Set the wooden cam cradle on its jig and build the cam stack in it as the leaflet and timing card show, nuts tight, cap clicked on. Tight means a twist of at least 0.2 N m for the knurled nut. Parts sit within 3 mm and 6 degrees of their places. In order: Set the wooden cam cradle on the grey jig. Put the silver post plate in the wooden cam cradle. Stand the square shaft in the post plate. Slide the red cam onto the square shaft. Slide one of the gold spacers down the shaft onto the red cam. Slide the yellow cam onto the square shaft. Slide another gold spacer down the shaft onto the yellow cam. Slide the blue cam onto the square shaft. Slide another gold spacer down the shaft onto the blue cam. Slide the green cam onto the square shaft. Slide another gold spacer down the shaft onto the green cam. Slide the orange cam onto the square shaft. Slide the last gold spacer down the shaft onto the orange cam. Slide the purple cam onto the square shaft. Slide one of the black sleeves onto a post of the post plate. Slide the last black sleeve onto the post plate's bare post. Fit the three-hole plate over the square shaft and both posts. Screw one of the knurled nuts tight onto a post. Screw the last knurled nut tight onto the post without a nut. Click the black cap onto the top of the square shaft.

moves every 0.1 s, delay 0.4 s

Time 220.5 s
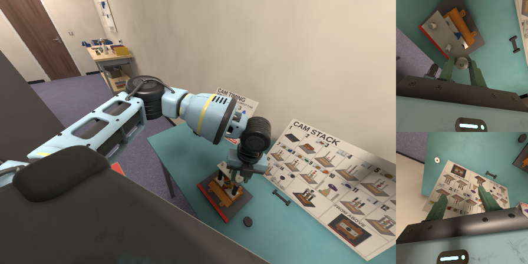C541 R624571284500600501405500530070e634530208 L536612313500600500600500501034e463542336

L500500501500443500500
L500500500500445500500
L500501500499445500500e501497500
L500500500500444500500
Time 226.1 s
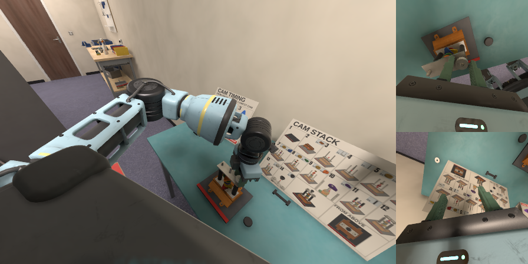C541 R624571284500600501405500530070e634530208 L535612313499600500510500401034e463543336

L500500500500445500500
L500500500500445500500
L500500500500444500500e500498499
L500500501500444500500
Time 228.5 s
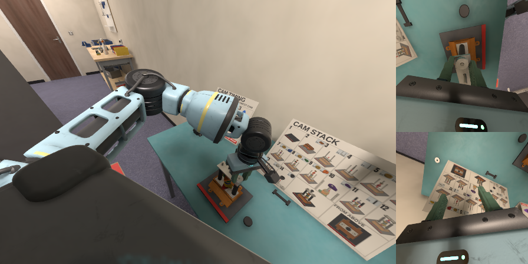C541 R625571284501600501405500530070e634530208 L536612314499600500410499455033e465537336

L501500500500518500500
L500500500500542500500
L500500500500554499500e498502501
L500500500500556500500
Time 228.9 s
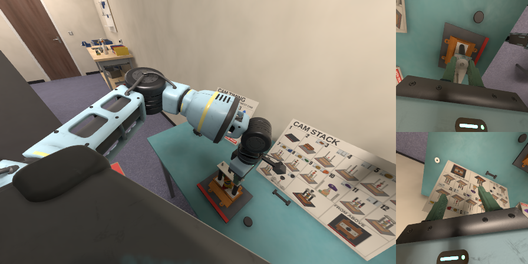C541 R625571284501600501405500530070e634530208 L536612313499600500425499434026e465537335

L500500500500556500500
L500500500500556500500e500502501
L500500500500557500500
L500500500500556500500
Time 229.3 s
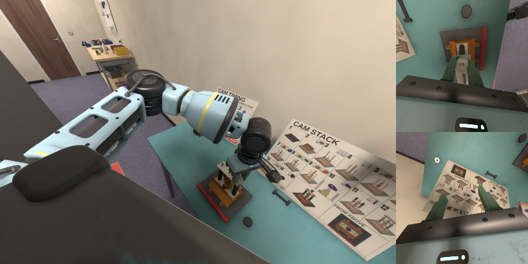C541 R625571284500600501405500530070e634530208 L536612313500600500400500491026e464538335

L500500500500556500500e500502499
L500500500500556500500
L500500500500556500500
L500500500500556500500e500501501
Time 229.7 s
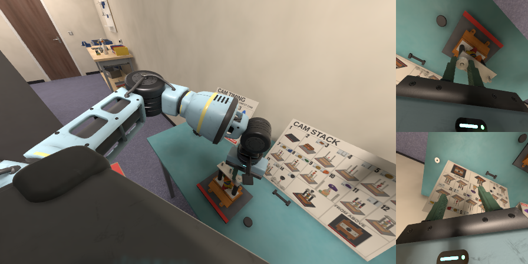C541 R624571283500600501405500530070e634530208 L535612313500600500428500569026e464540336

L500500501500556500500
L500500501501556500500
L500500501501556500500e500501500
L500500500500556500500
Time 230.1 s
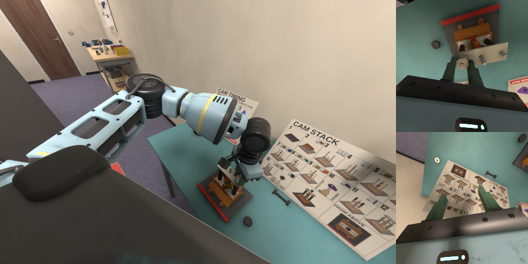C541 R625571284500600501405500530070e634530208 L536612313500600500504500600026e464541336

L500500500500556500500
L500500500500556500500e500500500
L500500500500556500500
L500500500500556500500
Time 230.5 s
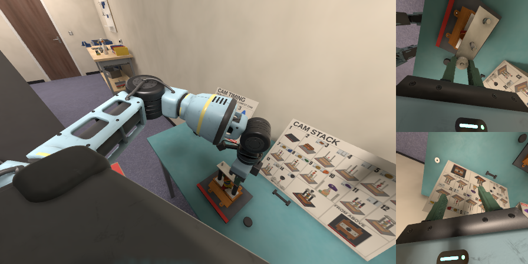C541 R624571284500600501405500530070e634530208 L536612313500600500578500562026e463541336

L500500500500556499500e499500500
L500500500500556499500
L501500500500556499500
L501500500500556500500e500501500
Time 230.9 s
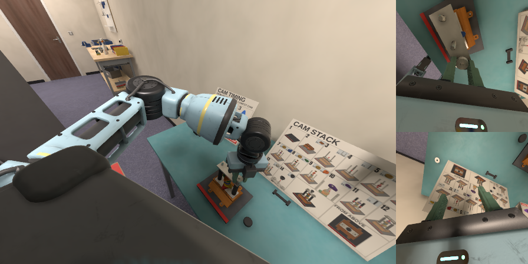C541 R624571284500600501405500530070e634530208 L535612313500600499598500482026e463543336

L501500500500556500515
L500500500500541500509
L500500500500518500500
L500500500500489499500
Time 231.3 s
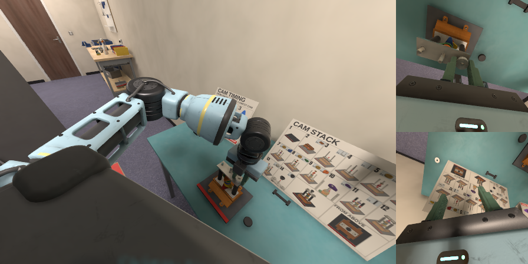C541 R625571284500600501405500530070e634530208 L536612313499600499551500414026e464543336

L500500500500462499500e499497500
L500500500500448500500
L500500500500445500500
L500501499500445500500e500498500
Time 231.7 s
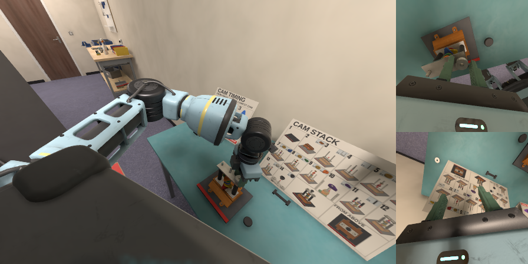C541 R625571284500600501405500530070e634530208 L536612313499600500508500400035e463544336

L500500500500444500500
L500499500500444500500
L500500500499444500500e500497500
L500500500499443500500
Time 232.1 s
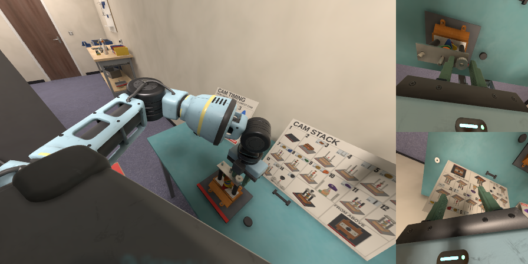C541 R625571284500600501405500530070e634530208 L536612313500600500575500434035e463543336

L500500500500444500500
L500500500500445500500e501497499
L500500500500445500500
L500499500500444500500
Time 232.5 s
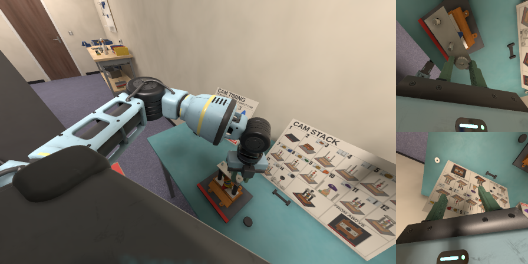C541 R624571284500600501405500530070e634530208 L536612313500600499599500514035e463542336

L500501500499444500500e501498500
L500500501500445500500
L500500500500444500500
L500500500500444500500e501498500
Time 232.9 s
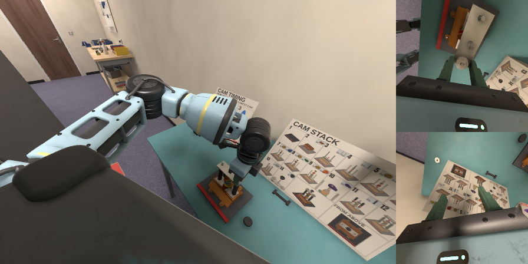C541 R625571284501600501405500530070e634530208 L536612313500600500555500584035e464541336

L500500500499444500500
L500500500499444500500
L500499500500444500500e501496499
L500500500500445500500
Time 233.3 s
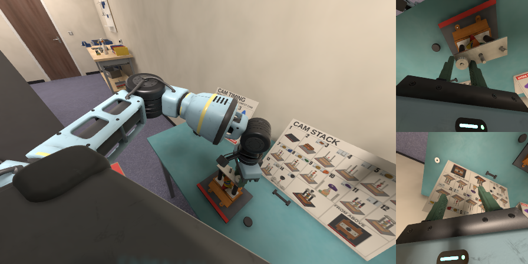C541 R624571284500600501405500530070e634530208 L536612313500600500473500596035e464540336

L500500500500444500500e501495499
L500501500500444500500
L500500500500443500500
L500500499500443500500e500497499
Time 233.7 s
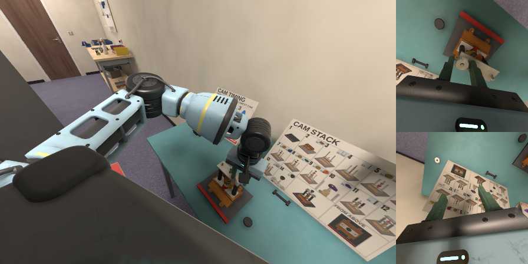C541 R624571284501600501405500530070e634530208 L536612313500600500410500543035e464539336

L500500500500455500487
L500499500500478500500
hold
hold
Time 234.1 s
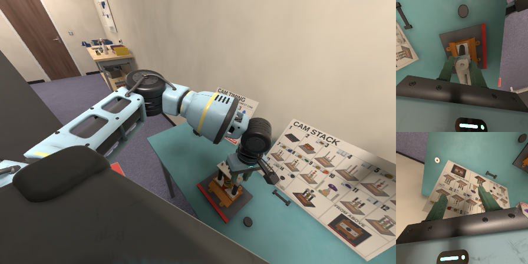C541 R624571284500600501405500530070e634530208 L536612313499600500409499459035e465538335

L500500500500501500494
hold
hold
L500500500500525500500
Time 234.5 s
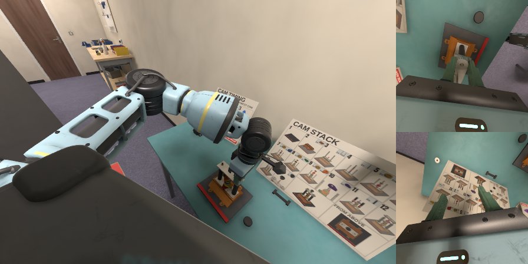C541 R625571284500600501405500530070e634530208 L536612313499600500425499434026e465538335

L500501500500549500500e499501501
L500501500500556500500
L500501500500557500500
L500501500500556500500e499502500
L500501500500556500500
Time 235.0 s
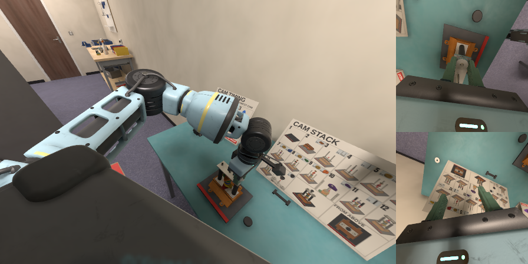C541 R625571284500600501405500530070e634530208 L536612313499600500410499456026e465538336

L500501500500556500500
L500501500500556500500e500502501
L501501500500556500500
L501501500500556500500
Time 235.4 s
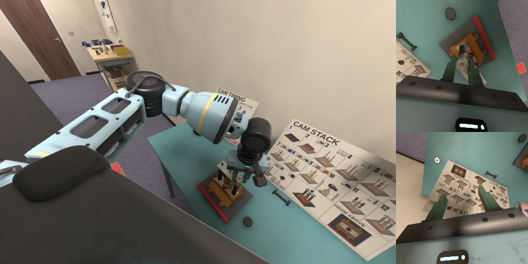C541 R625571284501600501405500530070e634530208 L536612313500600500408500539026e464539336

L501501500500556500500e500502500
L500501500500556500500
L500501500500556500500
L500501500500556500500e500501500
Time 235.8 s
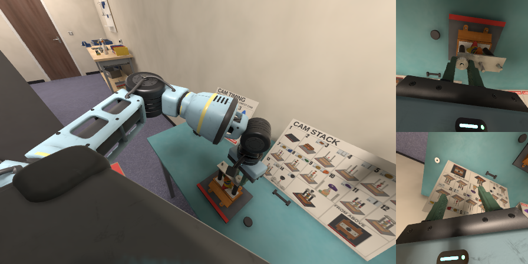C541 R624571284500600501405500530070e634530208 L535612313500600500469500595026e464540336

L501501500500556500500
L501501500500556500500
L500501500500556500500e500501500
L500501500500556500500
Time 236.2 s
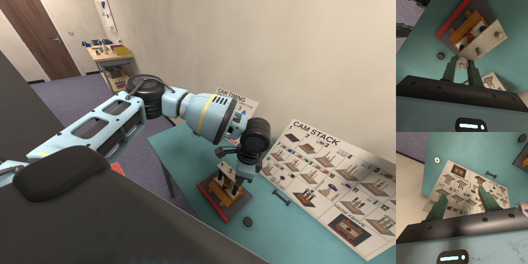C541 R624571284500600501405500530070e634530208 L536612313500600500551500586026e463541336

L500501500500556500500
L500501500500556500500e500501500
L500501500500556500500
L500501500500556500500
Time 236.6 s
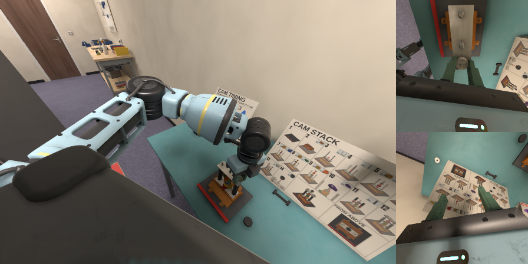C541 R625571284501600501405500530070e634530208 L536612313500600499598500518026e464542336

L500501500500556500500e500501500
L500501500500556499500
L500501500500553499515
L500501500500535500508
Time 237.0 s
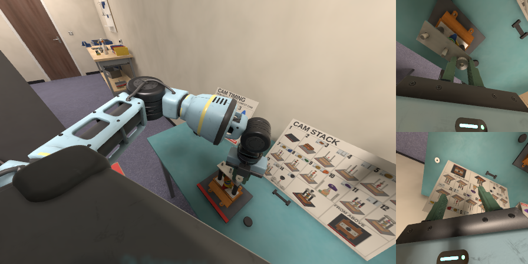C541 R625571284500600501405500530070e634530208 L536612313499600499578500438026e464543336

L500500500500511500500
L500499500500481500500e500496500
L500499500500456500500
L500500500500446500500
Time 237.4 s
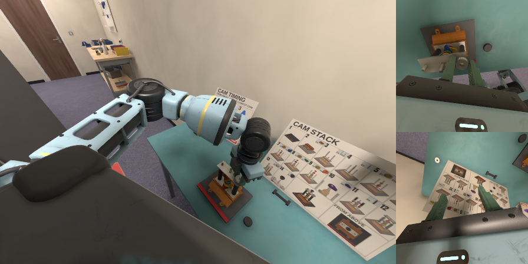C541 R625571284500600501405500530070e634530208 L536613313500600499511499401041e463544336

L500500500500445500500e500498500
L500500500500444500500
L500500500500444500500
L500500500500443500500e500497500
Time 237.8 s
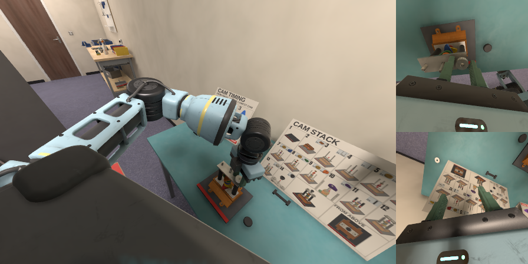C541 R624571284500600501405500530070e634530208 L536612313500600500547500412034e463543336

L500500500500444500500
L500500500500444500500
L500500500500444500500e500497499
L500500500500444500500
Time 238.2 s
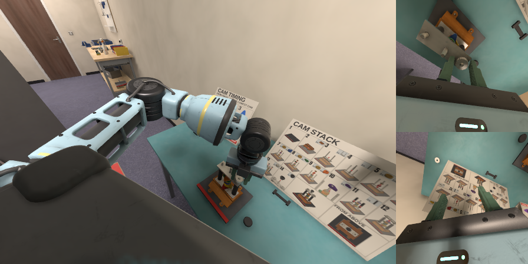C541 R624571284500600501405500530070e634530208 L536612313500600500597500477034e463542336

L501500500500444500500
L500501500499443500500e501498500
L500500500500444500500
L500500500500445500500
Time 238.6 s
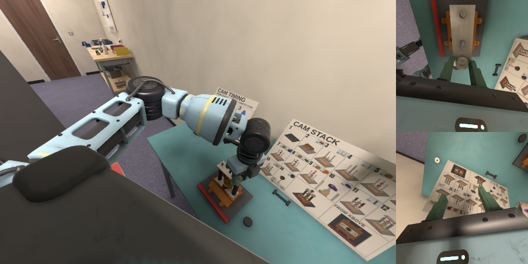C541 R625571284501600501405500530070e634530208 L536612313500600500581500558034e464541336

L500500500500445500500e500498500
L500500500500444500500
L500500500500444500500
L500500500500444500500e500497500
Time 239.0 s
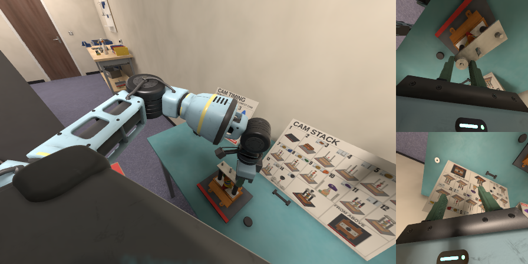C541 R625571284500600501405500530070e634530208 L536612313500600500509500600034e464541336

L500500500500444500500
L500500500500444500500e500496499
L500500500500444499500
L500500500500445499500
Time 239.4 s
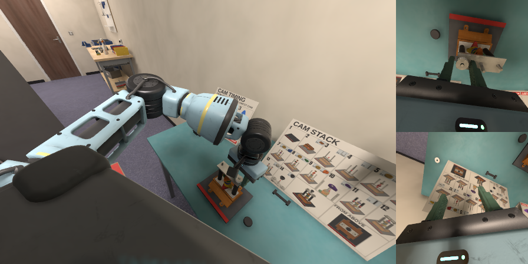C541 R624571284500600501405500530070e634530208 L536612313500600500431499572034e464540336

L499501499499444500500e501497500
L500500500500445500480
L501499500500461500500
L500499500500484500500
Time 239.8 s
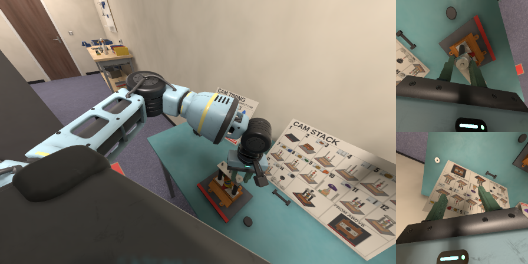C541 R625571284501600501405500530070e634530208 L536613314500600500400500495034e464539336

hold
hold
L500500500500517500500
L500500500500541500500e500501500
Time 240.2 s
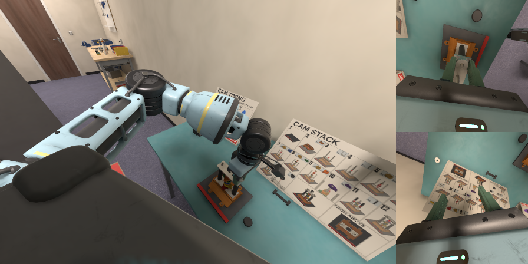C541 R624571284500600501405500530070e634530208 L536613313499600500424499435026e464538335

L500500500500554500500
L500499500500557500500
L500499500500557500500e500501500
L500499500500557500500
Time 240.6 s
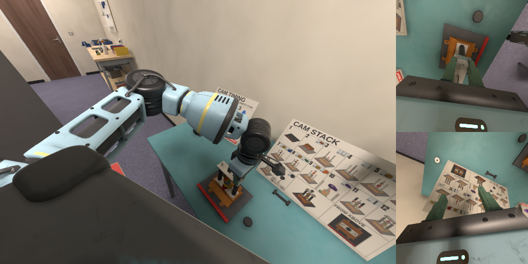C541 R624571284501600501405500530070e634530208 L535613313499600500414500450026e464538336

L500500500500557500500
L500500500500557500500e500501500
L501500500500558500500
L501500500500557500500
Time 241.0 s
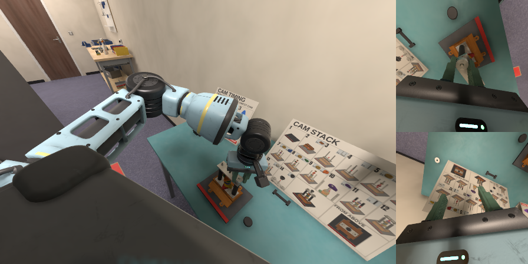C541 R625571284500600501405500530070e634530208 L536613313500600500406500533026e464540336

L500499500500557500500e500501501
L500499500500557500500
L500500500501558500500
L500499500501557500500e499500499
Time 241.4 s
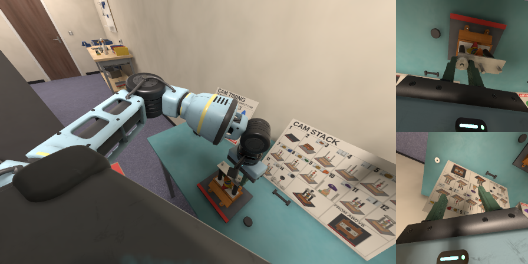C541 R625571284500600501405500530070e634530208 L536613313500600500465500594026e464541336

L500499500500557500500
L500500500500557500500e500500500
L500500500500558500500
L500499500500557500500
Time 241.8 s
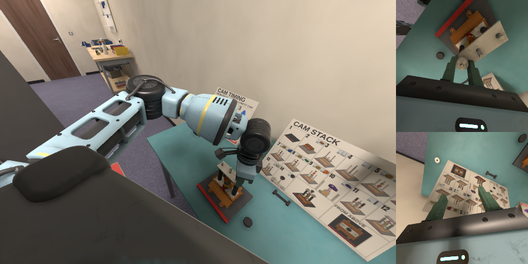C541 R624571284500600501405500530070e634530208 L535613313500600500549500587026e464542336

L500499500500540500500e500499500
L500499500500516499500
hold
hold
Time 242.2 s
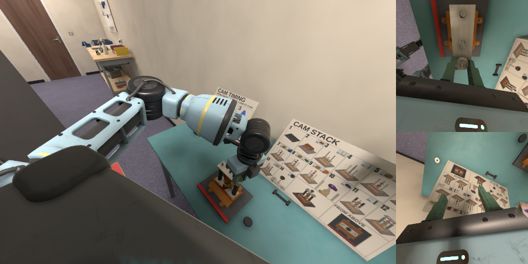C541 R624571284500600501405500530070e634530208 L535613313500600499598500519026e463543336

L501500500500500500500
hold
L500499500500502500500
L500499500500509500500
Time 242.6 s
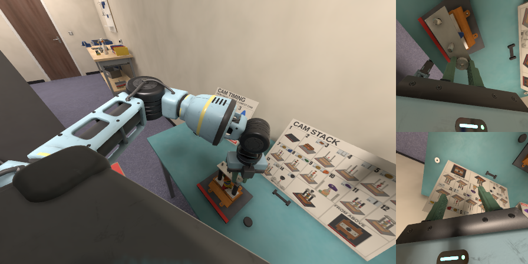C541 R624571284500600501405500530070e634530208 L535613313500600499600500494026e463542336

L500499500500515500500
L500499500500518500500
L500499500500518499500
L500500500501518500500
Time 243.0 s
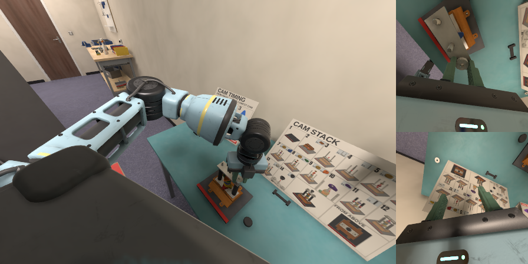C541 R624571284500600501405500530070e634530208 L536613313500600499600500491026e463542336

L500500500501518500500
L500499500500518500500e500497500
L500499500500518500500
L500499500500518500500
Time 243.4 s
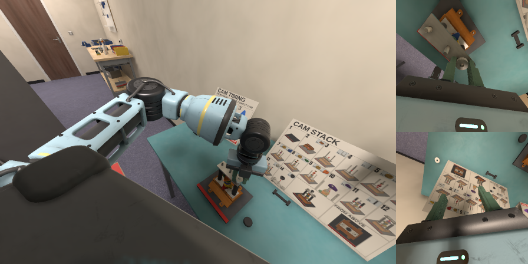C541 R624571284500600501405500530070e634530208 L535613313500600499594500465026e463543336

L500499500500518500500
L501499500500518499500
L501499500500518499500
L500500500500518500500
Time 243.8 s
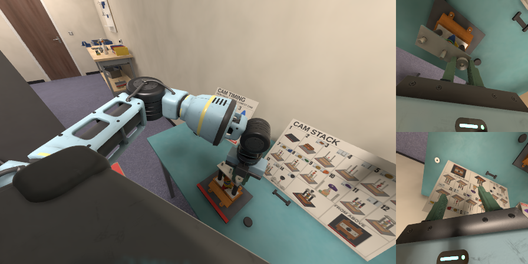C541 R624571284500600501405500530070e634530208 L535613313499600499580500440026e463543336

L500500500500517500500
L500500500500512499500e500497499
L500499500500508499500
L500499500500507500500
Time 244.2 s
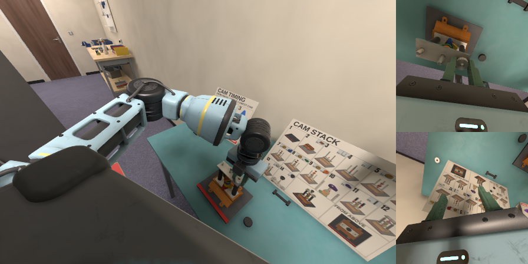C541 R624571284501600501405500530070e634530208 L535613313500600499561500421026e463543336

L500500500500507500500
L500500500500507500500
L500500500500507500500
L500500500500507500500
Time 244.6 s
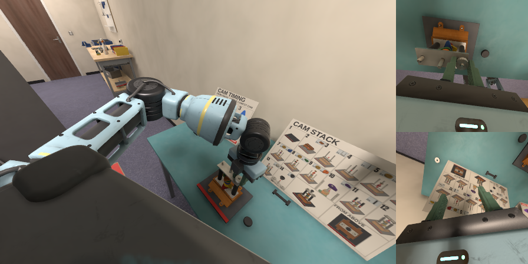C541 R625571284501600501405500530070e634530208 L536613313500600499548499412026e463543336

L500500500500507500500
L500500500500506500500
L500499500500506500500
L500499500500506500500
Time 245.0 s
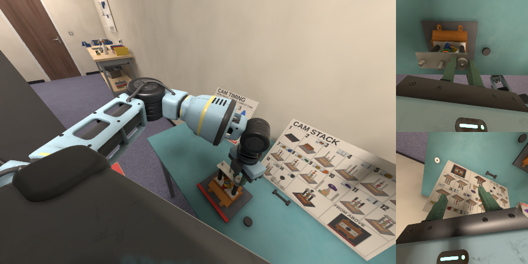C541 R625571284500600501405500530070e634530208 L536613313500600499539500408026e463543336

L500499500500508500500
L500500500500513500500
L500500500500515500500
L500500500500499500500
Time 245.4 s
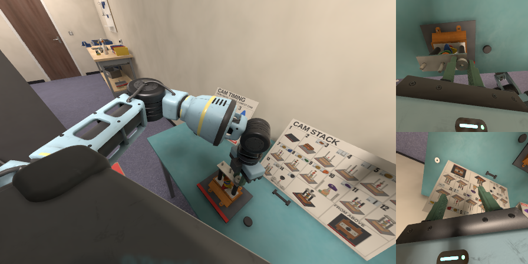C541 R625571284500600501405500530070e634530208 L536613313500600499530499405025e463543336

hold
hold
hold
hold
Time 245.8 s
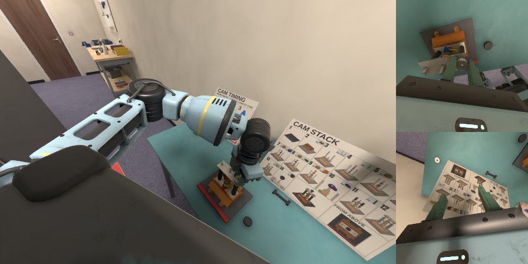C541 R625571284500600501405500530070e634530208 L536613313500600499516499401025e463544336

hold
L500500500500501500500
L500500500500502500500
L500500500500502500500
L500500500500503500500
hold
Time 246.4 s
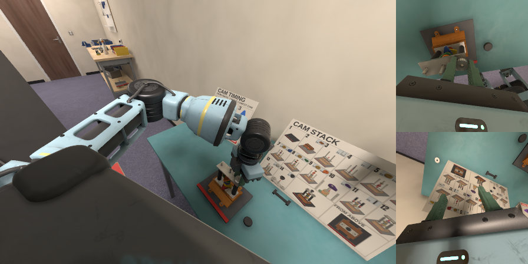C541 R625571284500600501405500530070e634530208 L536613313500600500521500402025e463544336

L500500500500502500500
L500500500500503500500
L500500500500504500500
hold
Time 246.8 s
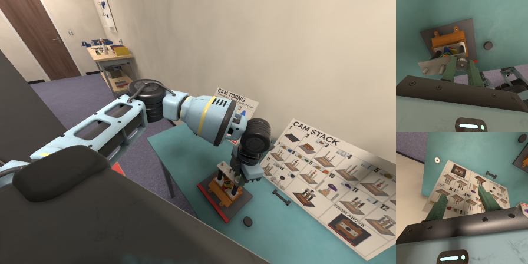C541 R625571284500600501405500530070e634530208 L536613313500600499518499402025e464544336

L500500500500503500500
hold
hold
L500500501500502500500
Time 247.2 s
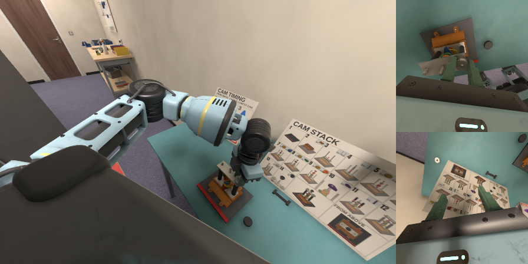C541 R625571284500600501405500530070e634530208 L536613313500600499516499401025e464544336

hold
L500500501500502500500
hold
L500500500500502500500
